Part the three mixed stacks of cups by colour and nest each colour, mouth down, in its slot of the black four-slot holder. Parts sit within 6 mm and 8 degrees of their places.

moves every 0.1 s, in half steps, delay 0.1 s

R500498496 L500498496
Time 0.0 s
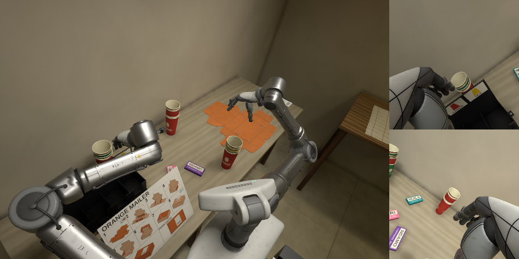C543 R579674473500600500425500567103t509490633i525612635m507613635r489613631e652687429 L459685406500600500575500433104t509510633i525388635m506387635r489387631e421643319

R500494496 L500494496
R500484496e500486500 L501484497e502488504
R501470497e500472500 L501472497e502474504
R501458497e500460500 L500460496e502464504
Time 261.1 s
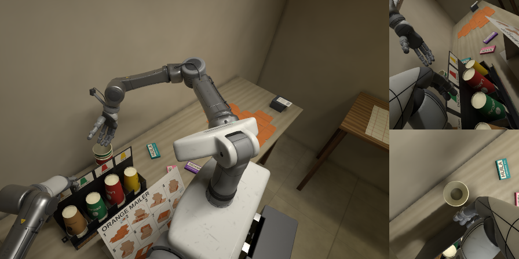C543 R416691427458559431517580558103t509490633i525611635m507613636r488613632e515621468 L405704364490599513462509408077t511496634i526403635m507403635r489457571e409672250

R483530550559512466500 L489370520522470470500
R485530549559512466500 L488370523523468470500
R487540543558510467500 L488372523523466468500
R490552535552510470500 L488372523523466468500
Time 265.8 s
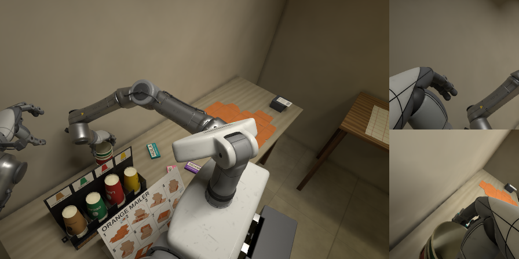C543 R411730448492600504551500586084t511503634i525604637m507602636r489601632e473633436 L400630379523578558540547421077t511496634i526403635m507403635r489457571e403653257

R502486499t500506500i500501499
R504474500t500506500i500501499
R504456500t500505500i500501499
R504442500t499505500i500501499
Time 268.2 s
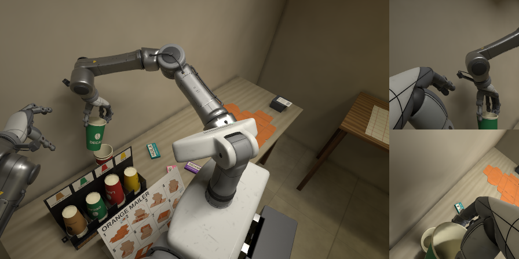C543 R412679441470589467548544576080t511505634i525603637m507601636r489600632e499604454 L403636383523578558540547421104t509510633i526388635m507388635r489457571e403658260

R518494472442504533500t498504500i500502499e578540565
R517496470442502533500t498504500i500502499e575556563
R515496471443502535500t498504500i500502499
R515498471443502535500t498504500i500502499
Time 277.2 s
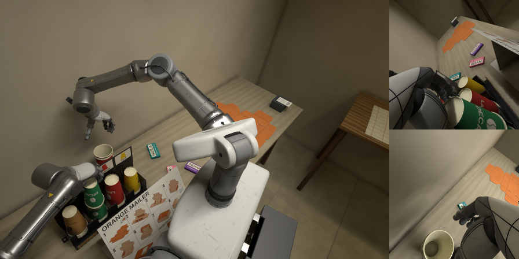C543 R410705448482598488552520583103t509490633i525612635m507612636r488613631e483612443 L421711383488598515440505420050t513483634i526418636m507416635r489454562e403666269

R500578496529496482500 Lt498493499
R503572492519496489500 Lt498493499
R505552491512496492500 Lt498494499
R506528493 Lt498494499
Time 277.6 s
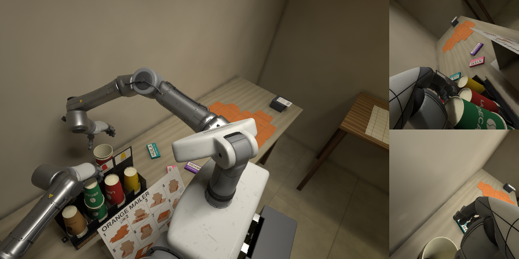C543 R410718448492600503551502586103t509490633i525612635m507612636r488613631e474621435 L421711383488598515440505420050t513483634i526418636m507416635r489454562e403666269

R505512496504500498500 Lt498494499
Lt498493499
R504500498500500500500 Lt498493499
Lt498493499
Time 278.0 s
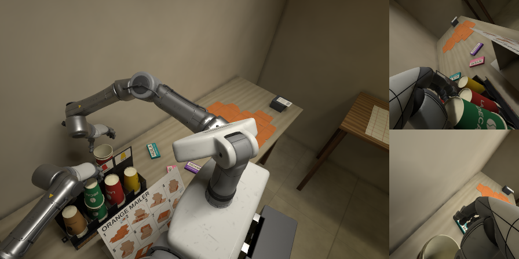C543 R410720448492600505551500586103t509490633i525612635m507612636r488613631e473623434 L421711383488598515440505420050t513483634i526418636m507416635r489454562e403666269

Lt498493499
L503498501t498494499
L503498503t498494499
Lt498494499
Lt498493499
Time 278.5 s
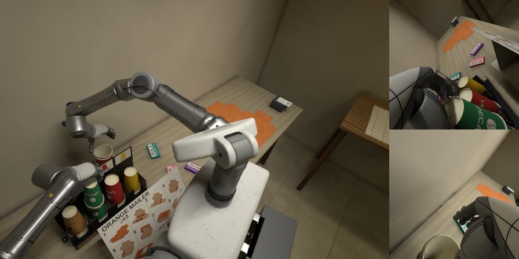C543 R410720448492600505551500586103t509490633i525612635m507612636r488613631e473623434 L422711383488598515440505420050t513483633i526418636m507416635r489454562e403666270

Lt498493499
Lt497494499
R504500498 L502498499t497494499
R504510498 L497500503t497494499
R505522498 L492504510499500498500t497493499
R506534499 L483512516500500496500t498492499i499505499m500503499
R506542499 L480520520500500496500t497492499
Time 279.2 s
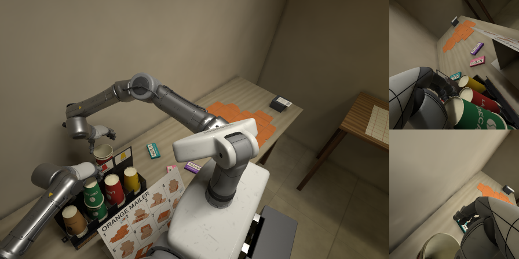C543 R411723448492600505551500586103t509490633i525612635m507612636r488613631e472626434 L420712384489598515440506420050t513483633i526418636m507417635r489454562e403666272

R504542498 L485536516t497492500
R502536499 L493552508499500498500t497492499
R504526498 L501564502t497492499m501502500
R504518498 L504568498t497492499
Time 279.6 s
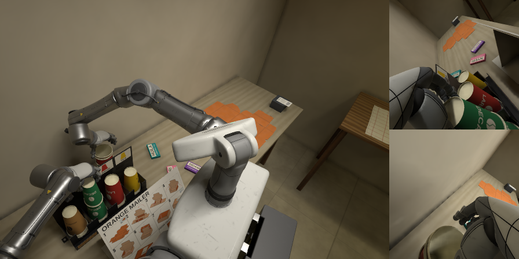C543 R411731448493600504551500586103t509490633i525612635m507612636r488613631e471631433 L417719387491599515440507420049t513483634i526418635m507417635r489454562e404670274

L504570498t497492499m500502500
L502568499t497492499
L502568499t497492499
L502564499t497493499
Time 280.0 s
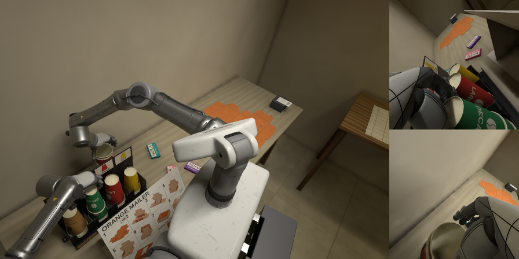C543 R411734448492600505551500586103t509490633i525612635m507612636r488613631e471633433 L417735387492599515440507420050t513483634i526418635m507417635r489454562e408680274

L504552498t497492499
L502536499t497491499
L504522498t497490499
L504512498t498490499
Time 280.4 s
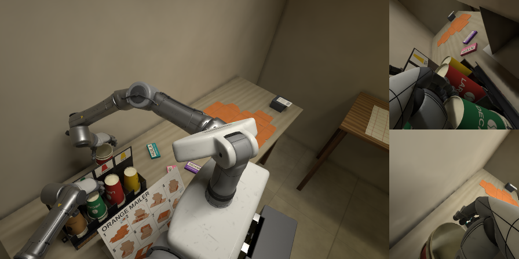C543 R411734448492600505551500586103t509490633i525612635m507612636r488613631e471633433 L417746387492599515440507420054t513486634i526416635m507416636r489454562e410685275

L502504499t498490499
Lt498489499
L503500501t498489499
Lt498489499
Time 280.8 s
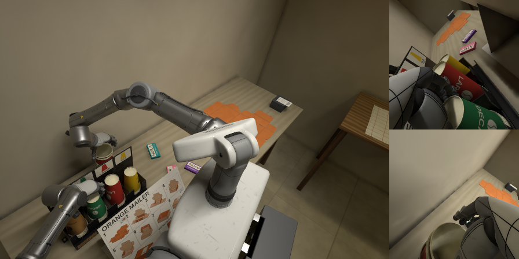C543 R411734448492600505551500586103t509490633i525612635m507612636r488613631e471633433 L417747387491599515440507420055t512487634i526416635m507415636r489454562e410685275

R504500500t501504501i499497501m500499500r500497500 Lt498492500i499505500m500503500
R504502500t501507501i499493501m500495500r500494500 L502500499t499497500i500502500m500501500
R503506501t501509500i500491500m500492499r500491500 Lt500499500i500500499m500500499
R502504499t502510500i500490500m500490500r500490500 Lt500500499i500499500m500499500
R504502498t501503500i500498499m500495500r500494500 Lm500499500
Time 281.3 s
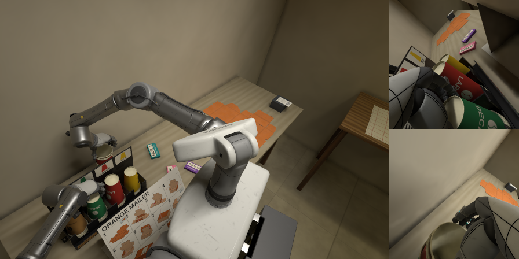C543 R411735448492600505551500586089t510499634i525603636m507606635r489605631e471633433 L417747387491599515440507420058t512489634i527415635m507414636r489454562e410685275

Rt500498500i500502500m500495500r500495500 L502494499t500501500i500499500m500499500
Rt500505500i500499500m499500500 L504488498t500502501i500498500m500497500
Rt501510501i500495501m500499500 L504470500t499506501i499492500m500493500r500501503
Rt500510501m500499500 L504452500t499507500i499490500m500490500r500501505
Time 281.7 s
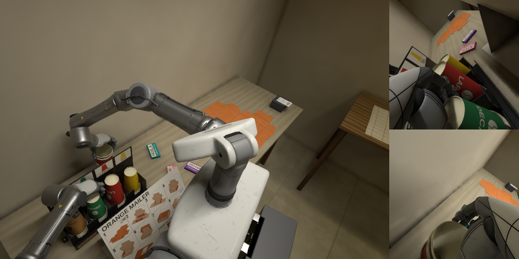C543 R411735448492600505551500586085t510501634i525602635m506602635r489599631e471633433 L417746387492599515440507420063t512491634i527412636m507411636r489454562e409684275

Rt500507501m500497500r500497501 L505436498i499492500r500502507
Rt500507500 L509430491t500501500
Rt500507500m500497500 L511436491r500501504
Rt499507500i499496500r500499500 L512452492t500499500
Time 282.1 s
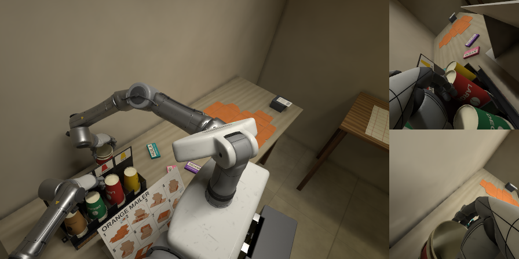C543 R411735448492600504551500586083t511502634i525601636m507601635r488597632e471633433 L418734387491598515440507420078t511496634i526403636m507403636r489456569e407679273

R502498499t499507500i499495500m500497500 L507474497
R502496499t499507500m500497500
R502486499t499507500m500497500 L502498499
R503474501t499507500r501499500
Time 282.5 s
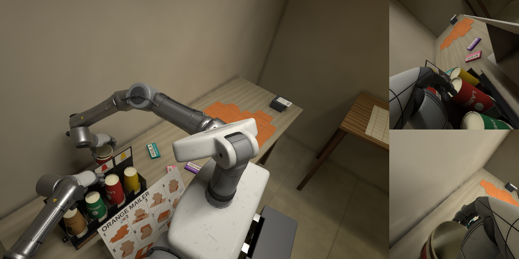C543 R411735448492600505551500586080t511503634i525600636m507600635r488597632e471633433 L419728386491598515440507420077t511495634i526402636m507402636r489456571e406676272

R504454500t499506500e499474498
R504440500t498506500e504462500
R504444498t498505500i500497500e504468500
R504458498t498507500i500495500m500496500r500499500
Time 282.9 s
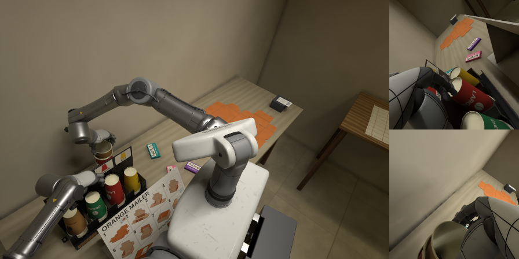C543 R411727448492600505551500586078t511505634i524599636m507600635r489597632e472626433 L419728385491599515440507420077t511495634i526402636m507402636r489456571e406676272

R503478501t498506500
R501492502t498505500i500497500m500499500
Rt498504500i500498500
Rt498503500i500499500
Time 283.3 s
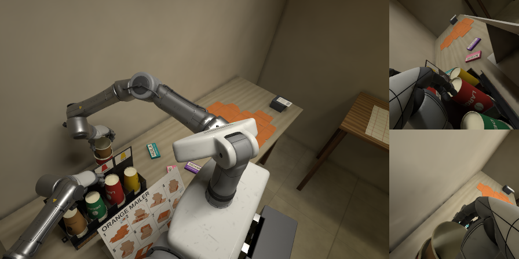C543 R411721448492600505551500586077t511505634i525598635m507599635r489596632e473623434 L419728385491599515440507420077t511495634i526402636m507402636r489456571e406676272

Rt499502500
Rt499502500i500499500
R504496500t499502500
R504496500t499502500i500500501
Rt499501500
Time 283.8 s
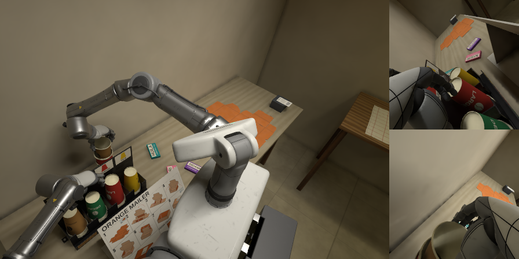C543 R411721448492600505551500586077t511505634i525598635m507599635r489596632e473623434 L419728385491599515440507420077t511495634i526402636m507402636r489456571e406676272

Rt499501500i500499500
Rt499503500i500498500m500499500
Rt499506500i500496500m500498500
R504490498t499507500i500496500m500497500 L504490498t499505500i500496500m500496500
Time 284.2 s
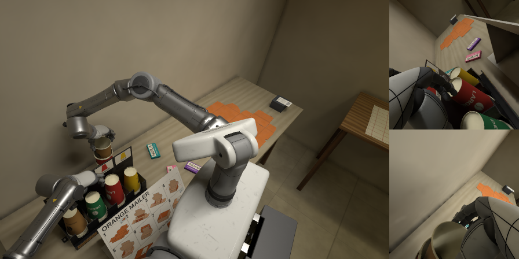C543 R411721448492600505551500586077t511505634i525599636m507599635r489596632e473623434 L419728385491599515440507420077t511495634i526402636m507402636r489456571e406676272

R504478498t499507500i500496500 L507478497t499508500i500492500m500492500
R504454500t498508500i500495500m500496500 L511454495t498510500i500490500m500490500
R504428500t498507500 L516426491501498502500t499510499i500491500m500489500e486458493
R504402500t498506500i500496500m500498500 L515402489504494498500i500494500
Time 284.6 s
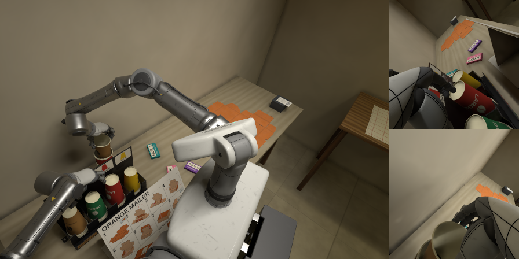C543 R411713448492600505551500586075t511506634i525597635m507597635r489596632e475616435 L420719384491598515441507420101t509507634i526390636m507391636r489456571e404671271

R504382498t498505500i500498500m500499500 L510384489506486493500i500497499
R504376498496500502500t498504500i500499500 L502376490510474489500
R505384496493500503500t499503500 L491376495517460484500i500499500
R507406492484502507500t499503500i500499500 L482378499523452478500
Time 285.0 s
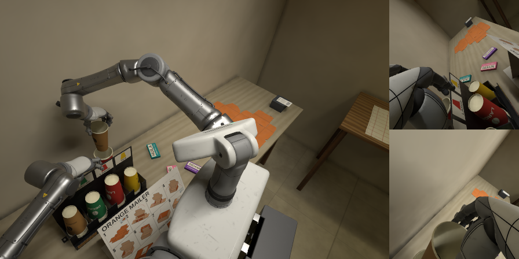C543 R411688447491600502551503586075t511506634i525597635m507597635r489596632e481602436 L420694383495598521457517411104t509510633i526387635m507387636r489456571e403662265

R509432487472502515500t499502500m500499500 L474378501526450475500
R512458483457502522500t499502500i500499500e558486555 L470376501526450470500
R517480479447502529500t499502500m500500499 L465376501526454466500
R518490476442502533500t499502500 L462374498525460462500
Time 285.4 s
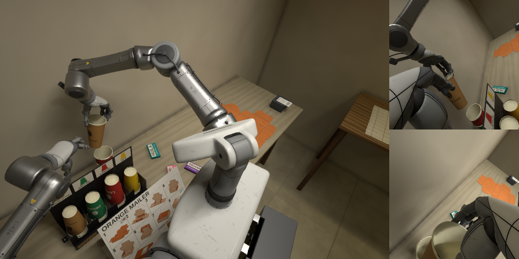C543 R412678443479596481550528582075t511506634i525597635m507597635r489596632e490597443 L415672383503593536490536407104t509510633i526387635m507387636r489456571e403660259

R519494474442504533500t499502500 L456372496523464459500
R518494472441504534500t499502500i500500501m500499500 L456376491519468460500
R517496470441502534500t500502500 L460388490516472464500
R515498471441502536500t499502500m500499501 L468412493513478470500
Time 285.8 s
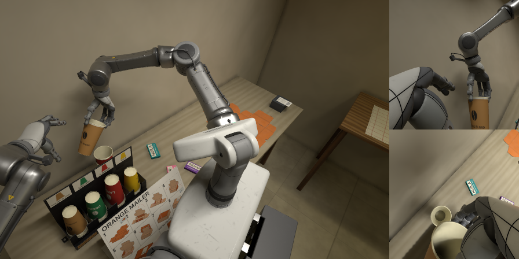C543 R415676435455569443538572557076t511506634i525598636m507598635r489596632e512606463 L406643383519583553529547416104t509510633i526387635m507387636r489456571e403654256

R515500469441504536500t499505501i499496500m500497501 L479440497509484481500
R516500467441504536500t499507500i499494500m500496500e570578547 L490466498504492489500
R516500467442502537500t499508500 L497486497503496497500
R513500466442502537500t499508500 L501496497
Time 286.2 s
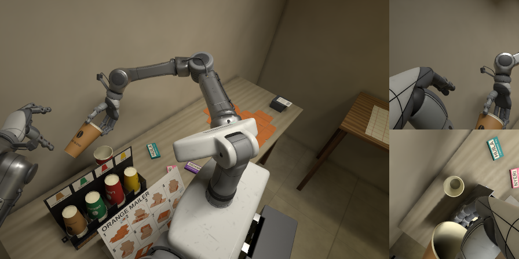C543 R416673428441528425517596523074t511506634i525597636m507597635r489596632e528620472 L403634383523578558539547421104t509510633i526387635m507387636r489456571e402652257

R512502464442504537500t498507500
R511502462442504537500t498505500i500497500m500499500
R513502461443504539500t498504500i500498500
R512502459443504539500t498503500i500499500
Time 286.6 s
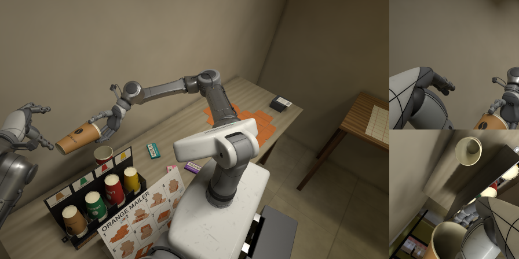C543 R418671420438481424490598483074t511507634i525596636m507597635r489596632e538645477 L403634383523578558539547421104t509510633i526387635m507387636r489456571e402653256

R510502458443504539500t498503500
R508502459445504538500t498502500i500499500
R507502462450504536500t498502500
R506502471461504526500t498503500
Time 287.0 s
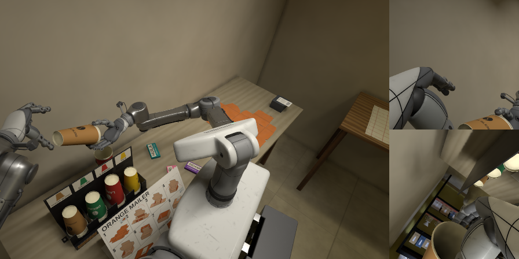C543 R420669413447440440466580451075t511506634i525597635m507597635r489596632e543678470 L403634383523578558539547421104t509510633i526387635m507387636r489456571e402653257

R503502479473504519500t498504500i500498500e498586457
R503502488483502512500t498504500m500498500e494550472
Rt497505500i500497500e496524486
R503500497t498504500i500498500
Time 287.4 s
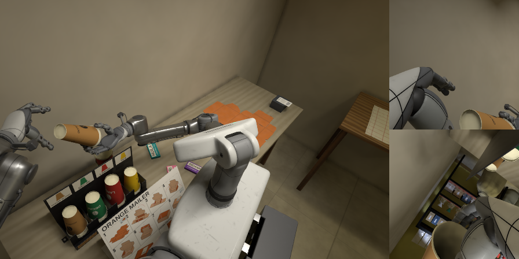C543 R420669411453428449458569442074t511506634i525596635m507597635r489596632e543690464 L403634383523578558539547421104t509510633i526387635m507387636r489456571e402653257

Rt498504500
Rt498504500i500499500m500499500
Rt498503500
Rt499503500
Rt499503500 L502498495
R501500497t499503500
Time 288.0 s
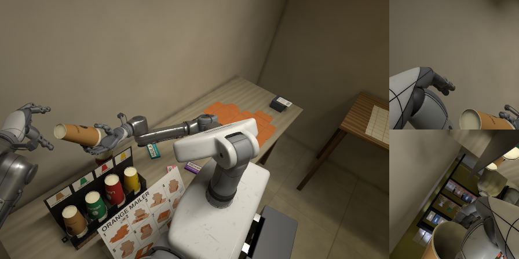C543 R420669411453428449458569442074t511506634i525597635m507597635r489596632e543691464 L403634382523578558539547421104t509510633i526387635m507387636r489456571e403652256

Rt499503500 L503498497
Rt499503500
Rt499503500
Rt499503500 L504500500t501496501i500502501m500502500
Rt499503500 L507508506t501493501i500505501m500505500
Rt499503500 L511518510t501491500i500508500m500508499
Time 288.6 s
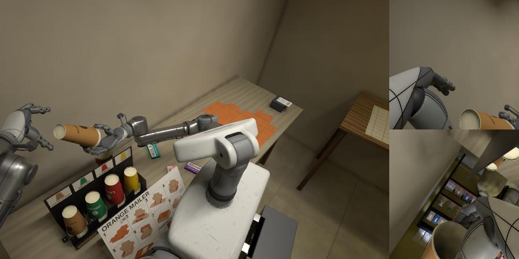C543 R420669411453428449458569442074t511506634i525597635m507597635r489596632e543691464 L403635382523578558539547421102t509507634i526389635m507388636r489456571e403653257

Rt499503500 L517530519t502490500i500509500m500510500
Rt499503500 L522536525t502490500i500509500m500510500
Rt499503500 L523536527t502490500i500510500m500511500
Rt499503500 L521532526t502490500i500510500m500511500
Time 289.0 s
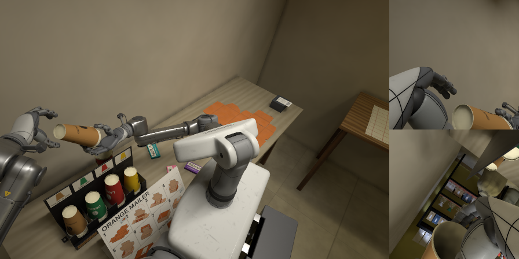C543 R420669411453428449458569442074t511506634i525597635m507597635r489596632e543691464 L406641387523578558539547421077t511495634i526401636m507401636r489456571e403659261

Rt499503500 L517526519t502490500i500510500m500511500
Rt499503500 L512516512t502490500i500510500m500510500
Rt499503500 L508508503t501492500i500510500m500505500
Rt499503500 Lt500503500i500505500m500500499
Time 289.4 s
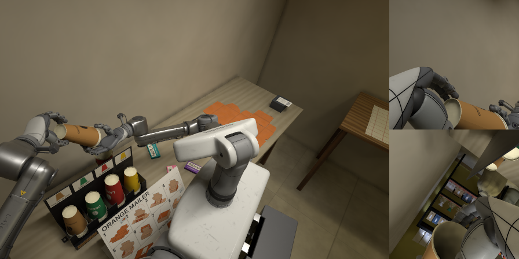C543 R420669411453428449458569442074t511506634i525597635m507597635r489596632e543691464 L409646391523578558539547421053t513483634i526415636m507413636r489456571e403662264

Rt499503500 Lt500501500i500501500m500501500
Rt499503500 L502498499t500495499i500502499m500503499r500500499
Rt499503500 Lt500492499i500503499m500504499r500500497
Rt499503500 Lt500492499i500504499m500505499
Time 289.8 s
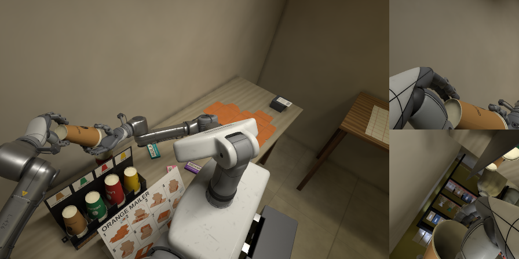C543 R420669411453428449458569442075t511506634i525597635m507597635r489596632e543691464 L409646391523578558539547421051t513484634i526417635m507415635r489456570e403662264

Rt499503500 Lt500493500i499504500r500500497
Rt498504500 Lt500493500i499504500r500500497
Rt498504500 Lt500493500r500500497
Rt498505500i500497501 Lt500493499r500500497
Rt498504500
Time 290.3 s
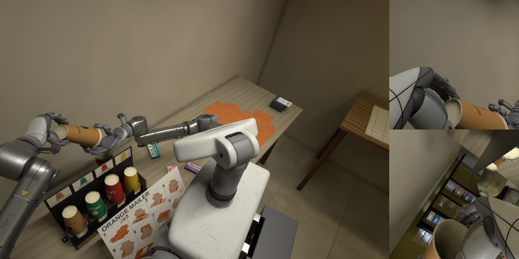C543 R420669411453428449458569442076t511505634i525598635m507597635r489596632e543691464 L409646391523578558539547421049t513483634i525418635m507416635r489456565e403662264

R501496497t499501500i500499500m500499500 L500496496500498500500t500493499r500499498
R500496496t500499500i500500499m500501500 L500494496t500494500
R500496496i500501500r500501500 Lt500494500r500499499
Rt500499500i500501500m500501500r500502500 Lt500494499m500503500r500499499
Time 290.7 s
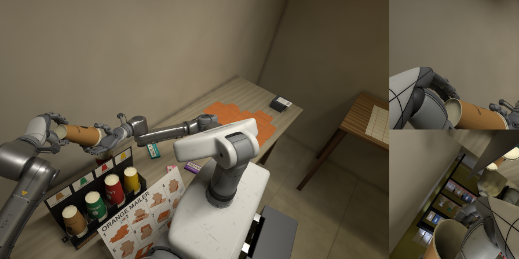C543 R420669410453428449458569442077t511504634i526598635m507598635r489596632e542691464 L409646391522578558540547421049t513482634i525419635m507416635r489455563e403662264

Rt500499500i500501500m500502500 L501498497t500494499
Rt500497500i500503500m500504500r500504500 L500496496t499494499
R505502502t499493500i499506500m500506500r500507500 L499492494t499494499
R510508507502500499500t499491500i499508500m500509500r500510500 L497490488498500501500t499494499
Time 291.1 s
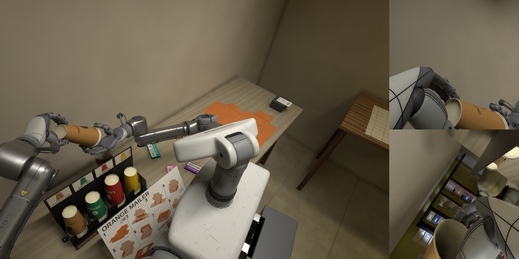C543 R420669410453428449458569441084t511501634i526602635m507601635r489600632e543691464 L408645390522578558540547421048t513482634i525419635m507417635r489454562e403662263

R511516515506500495500t499491500i499507500m500510500r500510500 L495490480497504503500t499494499
R512522521515500489500t499494500i500503501r500508500 L496494471494508507500t499492499i500505499m500504499
R506524528528498480500i500503500 L498510461490516516500t499493499
R502524532539496474500t500499500 L503532453484524523500t499493499
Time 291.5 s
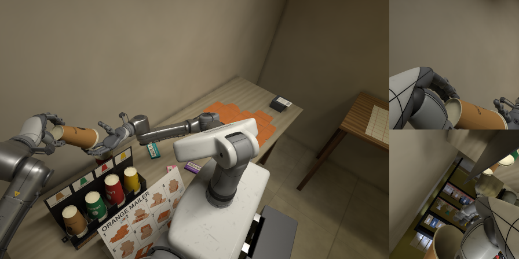C543 R421673414449435444462576447103t509491633i525611635m507612635r489612632e545683468 L407645386521581555535546418048t513482634i526419635m507417635r489454562e403657258

R497520537547496468500t500499500 L508554446479534531500t499492500m500503500
R493518538551496463500 L515572441473540537500t499492499
R491516537555496462500 L518578439472542539500t499492499
R491516537557498461500 L518580439472542539500t499492499
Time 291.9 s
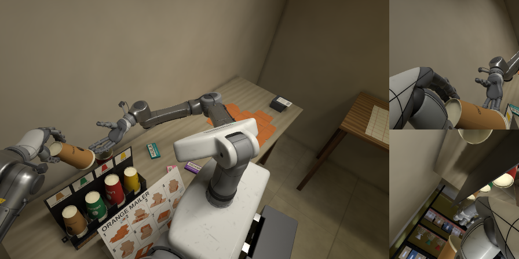C543 R420680421439470427484595474103t509490633i525612635m507612635r489613632e541654476 L408658374512592537503537407047t513482634i526420635m507418635r489454562e405651249

R490516535557498461500 L517582442471542537500t499493499
R489516534556496464500e432382485 L516582444473540537500t499493499
R486518533556496464500 L511584457477534530500t499493499
R485518531558496463500 L500588471482526524500t499493499
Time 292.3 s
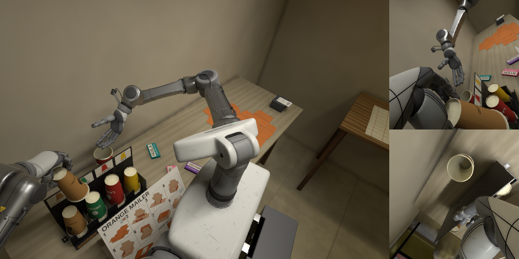C543 R418685428438511423508599508103t509490633i525612635m507612635r489613632e533635476 L410673363496598520472518406047t513482634i526420635m507418635r489454562e406651245

R485518529558496463500 L491592491489516514500t499493499
R485520525558496463500 L483594506494506507500t499493499
R484522523558496463500 L482586513499502503500t498493499
R483522521559496464500e393448430 L482574513t498493499
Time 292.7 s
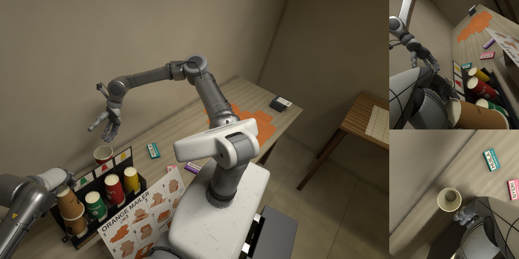C543 R415692437450560438534580550103t509490633i525612635m507612635r489613632e512615465 L408695361486598512458505409046t513481634i526420635m507418635r489454562e407660247

R485522520557496465500e392458422 L489552509t498493499
R484524518557496465500 L494530507t498493499
R485532516556496468500 L499512503t498493499
R488544512552496470500 Lt498493499
